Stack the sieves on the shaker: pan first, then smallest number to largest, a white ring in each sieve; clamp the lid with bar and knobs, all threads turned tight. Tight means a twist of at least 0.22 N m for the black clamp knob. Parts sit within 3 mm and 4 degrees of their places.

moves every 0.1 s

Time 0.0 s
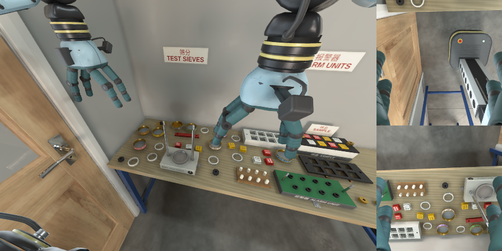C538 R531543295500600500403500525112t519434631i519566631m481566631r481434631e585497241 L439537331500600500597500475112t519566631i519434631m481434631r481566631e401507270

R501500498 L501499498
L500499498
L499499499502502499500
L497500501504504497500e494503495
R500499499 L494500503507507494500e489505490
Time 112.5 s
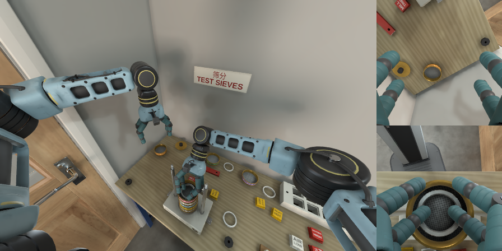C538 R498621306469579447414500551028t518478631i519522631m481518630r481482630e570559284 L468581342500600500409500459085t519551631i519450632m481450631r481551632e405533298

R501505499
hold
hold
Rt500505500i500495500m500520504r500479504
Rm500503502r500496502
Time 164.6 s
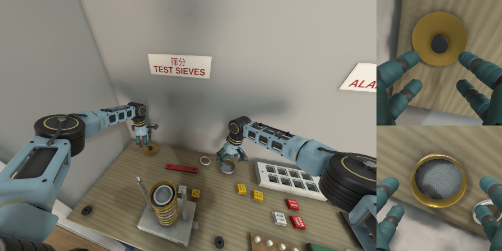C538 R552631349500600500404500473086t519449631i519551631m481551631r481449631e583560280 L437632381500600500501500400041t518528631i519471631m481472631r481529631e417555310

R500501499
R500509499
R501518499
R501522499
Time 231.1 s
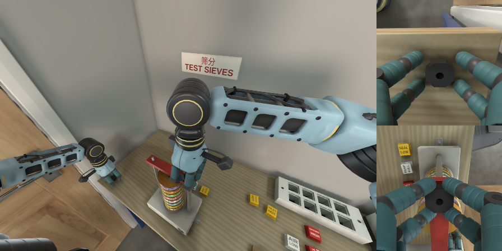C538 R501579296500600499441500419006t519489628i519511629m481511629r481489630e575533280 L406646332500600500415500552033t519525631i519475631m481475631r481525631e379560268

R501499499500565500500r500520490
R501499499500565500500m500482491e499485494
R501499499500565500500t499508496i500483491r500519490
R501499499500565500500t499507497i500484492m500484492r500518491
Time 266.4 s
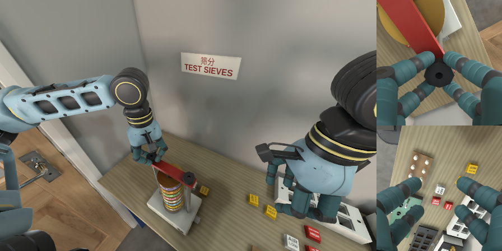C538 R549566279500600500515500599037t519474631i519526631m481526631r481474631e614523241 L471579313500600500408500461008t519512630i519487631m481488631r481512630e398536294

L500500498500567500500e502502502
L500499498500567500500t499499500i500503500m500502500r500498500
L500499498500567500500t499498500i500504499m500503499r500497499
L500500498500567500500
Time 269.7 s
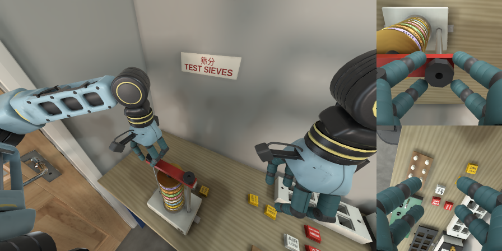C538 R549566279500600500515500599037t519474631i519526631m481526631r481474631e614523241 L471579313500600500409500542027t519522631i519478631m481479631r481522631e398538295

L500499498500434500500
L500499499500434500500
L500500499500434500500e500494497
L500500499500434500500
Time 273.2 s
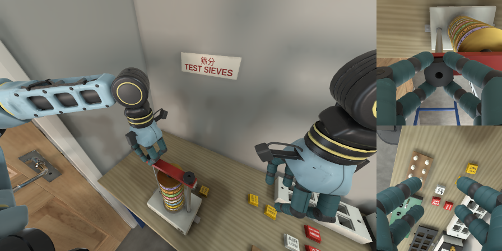C538 R549566279500600500515500599037t519474631i519526631m481526631r481474631e614523241 L471579313500600500579500439009t519512630i519486630m481489630r481512630e398531292

L500500499500567500500i500512495m500510496r500489496
L500499499500567500500i500511495r500490496
L500499499500567500500i500510496m500508496r500491496e501505503
L500499499500567500500t499496498i500509497m500507497r500492497
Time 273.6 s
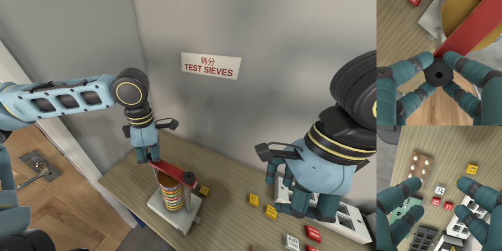C538 R549566279500600500515500599037t519474631i519526631m481526631r481474631e614523241 L471579313500600500508500400009t519511630i519486630m481490630r481512630e398533293

L501499499500567500500i500508497m500506497r500493497
L501499498500567500500m500505498e501504503
L501499498500568500500m500506498
L500499498500568500500t500495498i500510496m500508497r500492497
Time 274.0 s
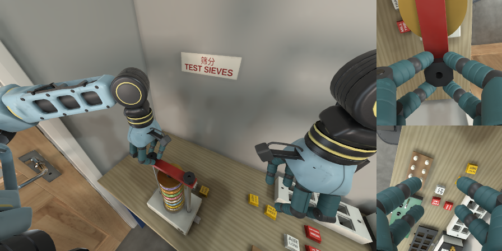C538 R549566279500600500515500599037t519474631i519526631m481526631r481474631e614523241 L471579313500600500432500427009t519512630i519486630m481489630r481512630e398535293

L500499498500567500500i500511495m500509496r500491496e501503502
L501499498500567500500t500494498
L500499498500567500500
L500499498500567500500
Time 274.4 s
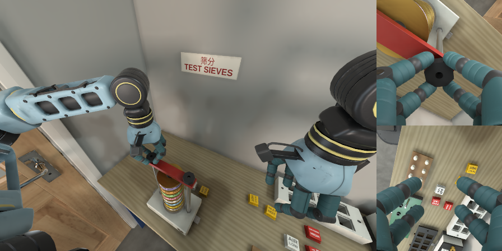C538 R549566279500600500515500599037t519474631i519526631m481526631r481474631e614523241 L471579313500600500400500502009t519512630i519486630m481490630r481512630e398537294

L500499498500567501500
L500499498500567501500e502502503
L500499498500567500500
L500499498500567500500
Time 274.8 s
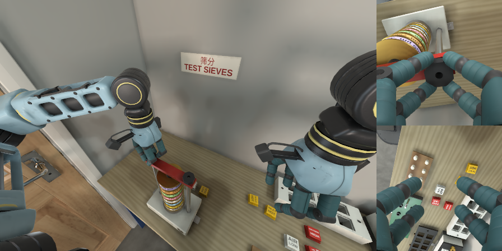C538 R549566279500600500515500599037t519474631i519526631m481526631r481474631e614523241 L471579313500600500434500575009t519511630i519486630m481490630r481512630e398538295

L499499498500567500500
L499499498500568500500t499495498i500510496m500507497e501504502
L499499498500568500500
L499499498500567500500
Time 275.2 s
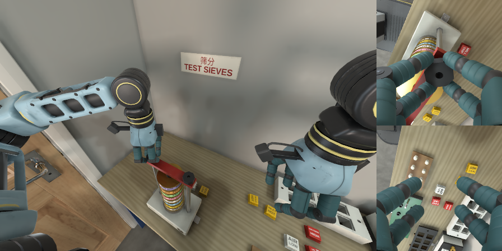C538 R549566279500600500515500599037t519474631i519526631m481526631r481474631e613523241 L471579313500600500511500599009t519512630i519486630m481490630r481512630e398540296

L499499498500567500500e501503502
L499499499500567500500
L499499499500563500500
L499499499500544500500
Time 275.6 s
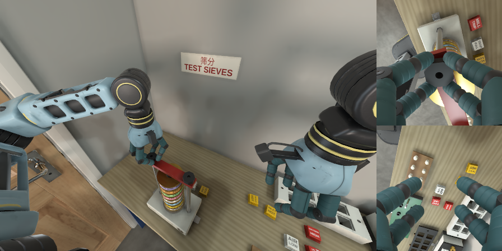C538 R549566279500600500515500599037t519474631i519526631m481526631r481474631e614523241 L471579313500600500580500559009t519512630i519486630m481490630r481512630e399542297

L499499499500522500500
hold
hold
hold
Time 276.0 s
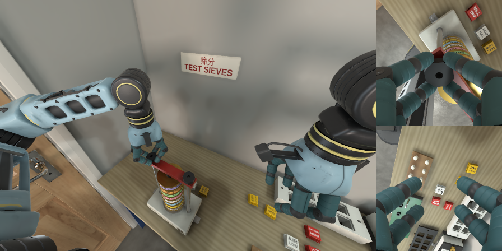C538 R549566279500600500515500599037t519474631i519526631m481526631r481474631e614523241 L471579313500600500590501543009t519512630i519487630m481490630r481512630e399543297

L499499499501496500500t500496498i500508497m500506498r500493497
L499499499501489500500t500499499i500503499m500502499r500498499
L499499499500470500500t500501500i500499500m500499500r500501500
L500499499500451500500t500503500i500496500m500497500r500503500e500495499
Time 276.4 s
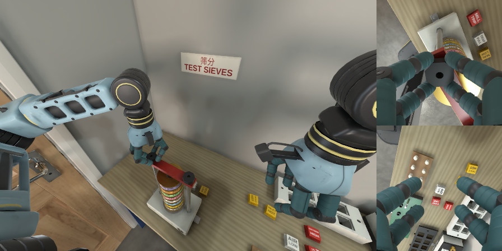C538 R549566279500600500515500599037t519474631i519526631m481526631r481474631e614523241 L471579313500600500578500562011t519514630i519486630m481488630r481513630e399543297

L500499499500439500500t500504500i500494500m500495500r500505500
L500499499500435500500t500507500i500492500m500492500r500508500
L500500499500434500500t500507501i500496501m500492501r500506501e498494497
L500500499500434500500t500504501i500498501m500494501
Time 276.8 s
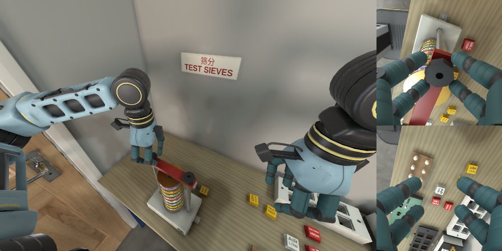C538 R549566279500600500515500599037t519474631i519526631m481526631r481474631e614523241 L471579313500600500510500599025t519521631i519479630m481480631r481520630e399541296

L500500499500434500500m500498501
L500499499500434500500
L500499499500434500500e500494498
L500499499500434500500
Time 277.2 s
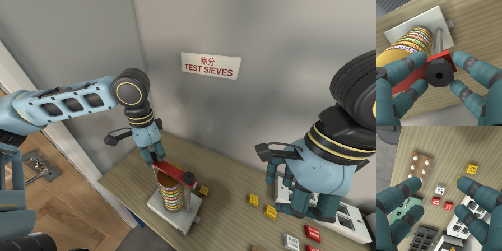C538 R549566279500600500515500599037t519474631i519526631m481526631r481474631e614523241 L471579313500600500434500575026t519522631i519479631m481479631r481521631e398539295

L500499498500434500500
L500500498500433500500
L500500499500433500500i500499500e500493497
L500500499500434500500
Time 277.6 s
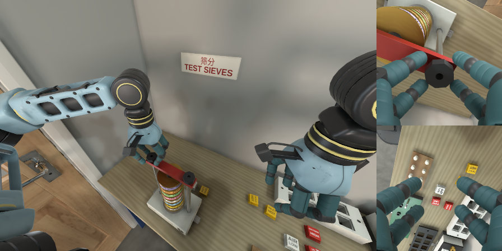C538 R549566279500600500515500599037t519474631i519526631m481526631r481474631e614523241 L471579313500600500400500502026t519522631i519479631m481479631r481521631e398537295

L500499499500434500500
L500499499500434500500
L500499499500434500500e500495498
L500499499500434500500
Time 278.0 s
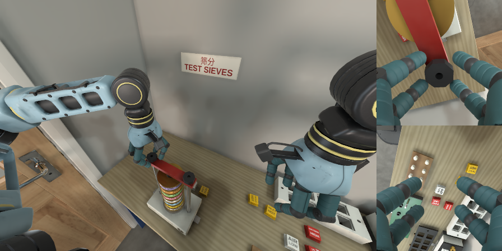C538 R549566279500600500515500599037t519474631i519526631m481526631r481474631e614523241 L471579313500600500430500428027t519522631i519478631m481479631r481521631e398535294

L499500499500434500500
L499500499500434500500e500494497
L500500499500434500500
L500499498501434500500
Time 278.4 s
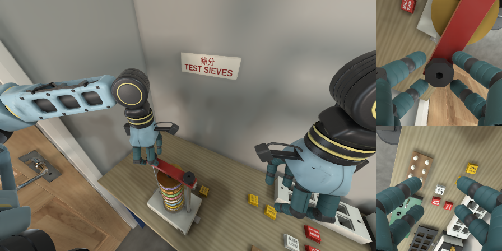C538 R549566279500600500515500599037t519474631i519526631m481526631r481474631e614523241 L471579313500600500505500400027t519522631i519478631m481479631r481521631e398534293

L500499498501434500500e501494497
L500499499500434500500
L500499499500434500500
L500499499500434500500e501492497
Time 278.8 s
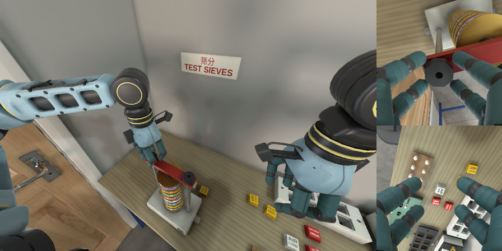C538 R549566279500600500515500599037t519474631i519526631m481526631r481474631e614523241 L471579313500600500577500436027t519522631i519478631m481479631r481521631e398532292

L500500499500434500500
L500500499500437500500
L500500498500456500500
hold
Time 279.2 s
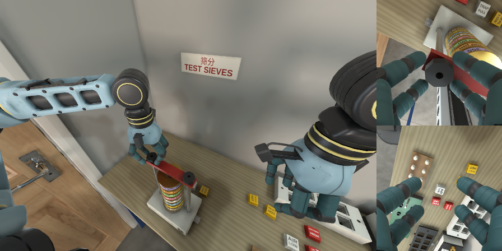C538 R549566279500600500515500599037t519474631i519526631m481526631r481474631e614523241 L471579313500600500600500498027t519522631i519478631m481479631r481521631e398530291

hold
L500499499
hold
Lt500495500i500505500m500506500r500495500
hold
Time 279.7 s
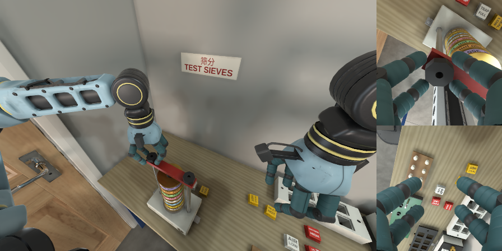C538 R549566279500600500515500599037t519474631i519526631m481526631r481474631e614523241 L471579313500600500600500500023t519519631i519480631m481481631r481519631e398530291

Lt500494500m500506500
Lt500495500i500505500m500504500r500495500
Lt500497499i500504499m500505498r500496499
Lt500491496i500514495m500514494r500487495
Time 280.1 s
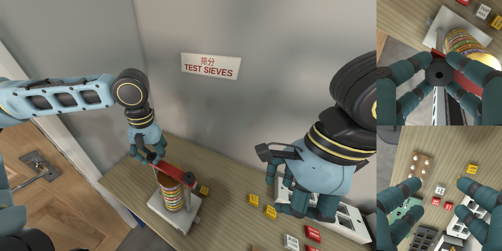C538 R549566279500600500515500599037t519474631i519526631m481526631r481474631e614523241 L471579313500600500600500499013t519514631i519485631m481487631r481514631e398530291

L500500499500503500500t500491496i500514495m500515494r500486495
L500499499500523500500t500494498i500508497m500509497r500492497
L500499499500545500500t500494498i500508497m500509497r500492497e501501501
L500499499500560500500
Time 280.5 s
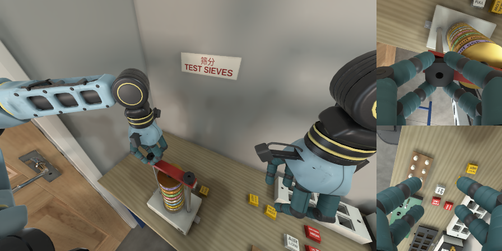C538 R549566279500600500515500599037t519474631i519526631m481526631r481474631e614523241 L471579313500600500594500466009t519512630i519487630m481489630r481512630e398530291

L500499499501565500500i500510496m500510496r500490496
L500499499500567500500t499494498m500511496
L500499499500567500500i500511496e500505503
L500499499500567500500i500510496m500510496
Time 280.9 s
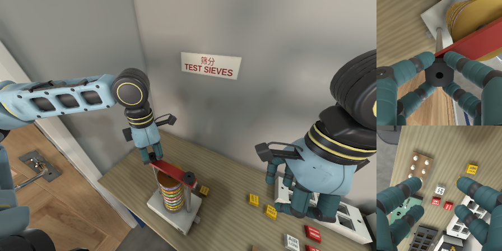C538 R549566279500600500515500599037t519474631i519526631m481526631r481474631e614523241 L471579313500600500539500408008t519512630i519488630m481490630r481512630e398532292

L500499498500567500500t500495498i500509496m500508496r500491496
L500499498500568500500i500508497m500507497r500493497
L500499498500568500500t500496498i500507497e500505503
L500500498500567500500t499496499m500507497
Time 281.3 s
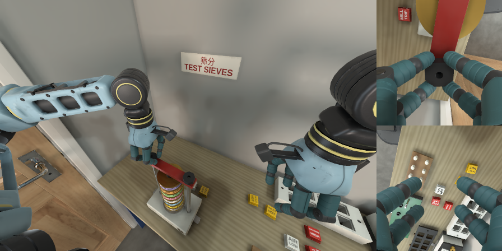C538 R549566279500600500515500599037t519474631i519526631m481526631r481474631e614523241 L471579313500600500457500410009t519512630i519487630m481489630r481512630e398535293

L500500498500567500500
L500499498499567500500e501505503
L500499498499567500500
L500499498500567500500
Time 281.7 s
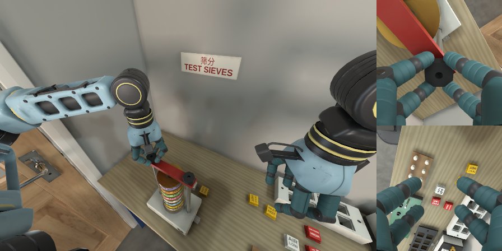C538 R549566279500600500515500599037t519474631i519526631m481526631r481474631e614523241 L471579313500600500404500470009t519512630i519487630m481489630r481511630e398536294

L500500498500567500500t500497499r500494498e502503503
L500499498500567500500i500507498m500507498r500495499
L500499498500567500500t500498499i500506498m500506498
L500500498500567500500r500495498
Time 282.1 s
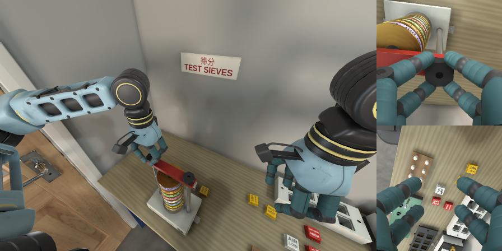C538 R549566279500600500515500599037t519474631i519526631m481526631r481474631e614523241 L471579313500600500414500551009t519512630i519487630m481489631r481512630e398538295

L500500498500567500500i500505498m500504498r500495498e503503503
L499500498500568500500t499498499i500504498r500496498
L499500498500568500500
L499500498501567500500i500505498m500505498r500495498
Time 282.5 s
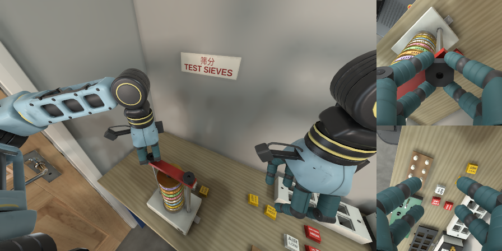C538 R549566279500600500515500599037t519474631i519526631m481526631r481474631e614523241 L471579313500600499480501598010t519513630i519487630m481489630r481512630e398540296

L499500499501567500500t500495498i500507497m500507497r500492496e501504502
L499499499500567500500t500494498i500509496m500509496r500490496
L499499499500567500500i500510496m500510496r500489496
L499499499500567500500t500493498i500511496m500511496r500489496e501504502
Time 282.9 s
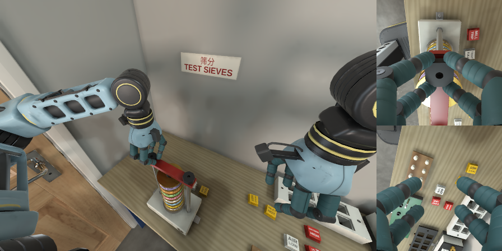C538 R549566279500600500515500599037t519474631i519526631m481526631r481474631e614523241 L471579313500600500559500581008t519512630i519488630m481489630r481512630e398542296

L499499499501563500500t500494498
L500499499501544500500i500510496m500510496
L500499499500522500500t499496498i500508496m500508496r500491496
L500499499500507500500t499497499i500507498m500506498r500493497
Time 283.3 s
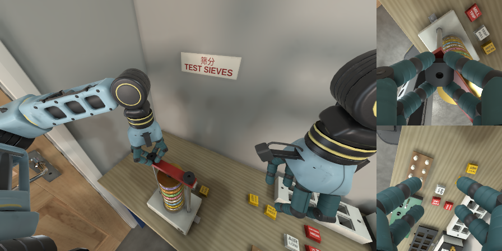C538 R549566279500600500515500599037t519474631i519526631m481526631r481474631e614523241 L471579313500600500590500543008t519512630i519488630m481489630r481512630e399543297

Li500506498m500505498r500494498
Li500505498
L500499499500499500500t500498499i500504498m500504498r500495498
L500498499500495500500t500499499i500502499m500501499r500498499
L500496499500489500500t500501500i500499500m500499500r500501500
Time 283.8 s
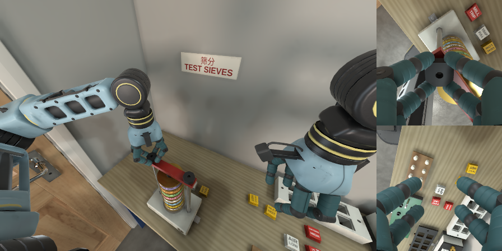C538 R549566279500600500515500599037t519474631i519526631m481526631r481474631e614523241 L471579313500600500590500544010t519513630i519487630m481488630r481512630e399543297

L500496499500472500500t500503500i500497500m500497500r500503500e501494499
L500496499500454500500t500505500i500495500m500496500r500505500e500493498
L500498499500442500500t500507500i500492500m500492499r500508500e500493498
L500499499500438500500i500493501m500492500
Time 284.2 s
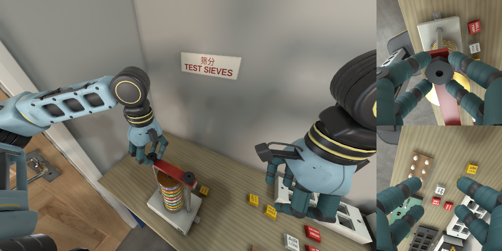C538 R549566279500600500515500599037t519474631i519526631m481526631r481474631e614523241 L471578313500600500559500580019t519518631i519483630m481483631r481517630e399541296

L500500499500438501500i500496501m500495501r500504501
L500500499500438501500m500498501
L500499499500438500500e500495498
L500499499500437500500m500501500
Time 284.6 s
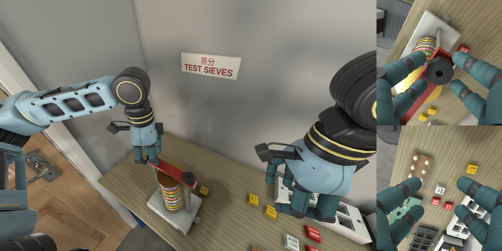C538 R549566279500600500515500599037t519474631i519526631m481526631r481474631e614523241 L471578313500600500486500599027t519521631i519478631m481478631r481521631e399540296

L499499499500437500500
L499500499500437500500e500495498
L500500499500438500500
L500499499500438500500
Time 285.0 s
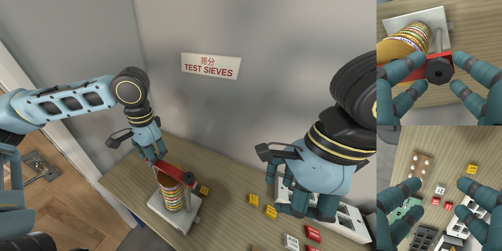C538 R549566279500600500515500599037t519474631i519526631m481526631r481474631e614523241 L471578313500600500420500561027t519522631i519478631m481479631r481521631e398538295

L500499498500438500500e501495498
L500499498500437500500
L500500499500437500500
L500500499500437500500e501494498
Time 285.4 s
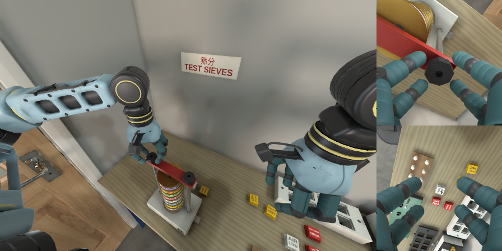C538 R549566279500600500515500599037t519474631i519526631m481526631r481474631e614523241 L471578313500600500401500487027t519522631i519478631m481479631r481521631e398536294

L500500499500438500500
L500499499500438500500
L500499499500438500500
L500499499500437500500e500493497
